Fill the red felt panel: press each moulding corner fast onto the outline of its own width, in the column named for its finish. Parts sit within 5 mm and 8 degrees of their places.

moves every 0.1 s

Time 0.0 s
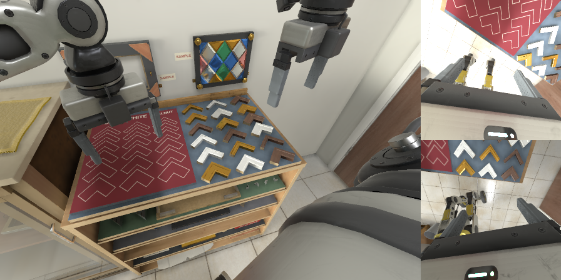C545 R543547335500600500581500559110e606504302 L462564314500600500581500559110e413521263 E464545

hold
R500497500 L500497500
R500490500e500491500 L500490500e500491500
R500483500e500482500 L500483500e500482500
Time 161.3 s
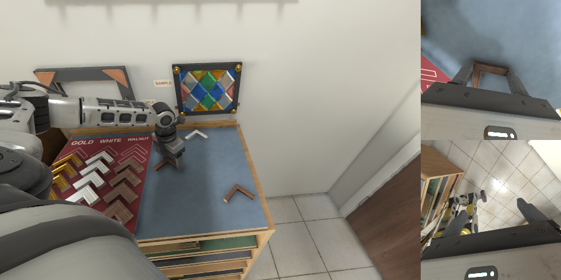C543 R612547226500600500582500443110e601504156 L466630362500600500577500436071e413545323 E535543

hold
L500498500
L499491500
L496482501
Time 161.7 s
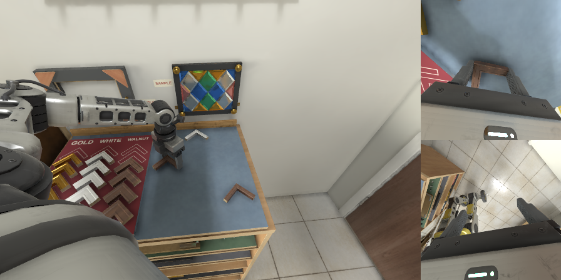C543 R612547226500600500582500443110e601504156 L466627362500600500577500436071e412544323 E535543

L490474502
L482471503
L470477505
L461484508
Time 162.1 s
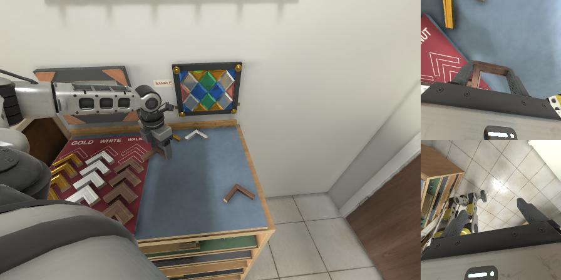C543 R612547226500600500582500443110e601504156 L456616364500600500577500436071e406538319 E535543

L456493509
L455499509
L460505507
L467509506
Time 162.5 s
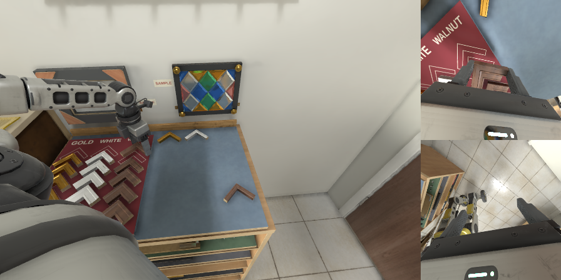C543 R612547226500600500582500443110e601504156 L438616367500600500577500436071e400532313 E535543

L477512504
L486512503
L494509502
L498505500
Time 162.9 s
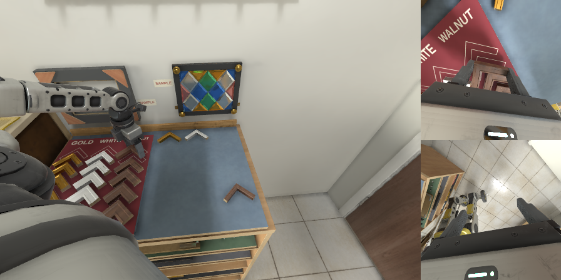C543 R612547226500600500582500443110e601504156 L432621369500600500577500436071e400533313 E535543

hold
L500500500
hold
hold
L501506500500499500500
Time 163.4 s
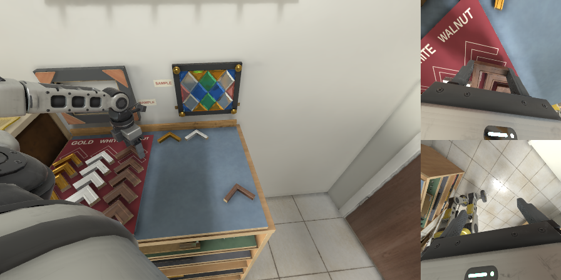C543 R612547226500600500582500443110e601504156 L432621369500600500577500436071e400533313 E535543

L501512500500498500500
L501514500
L500511500500500500510
hold
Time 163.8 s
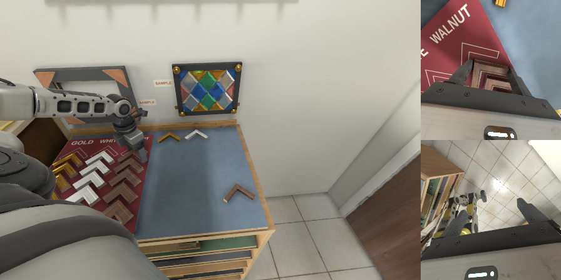C543 R612547226500600500582500443110e601504156 L432626368500600500578500437081e401535314 E535543

L500502500
hold
L500499500
L500491500
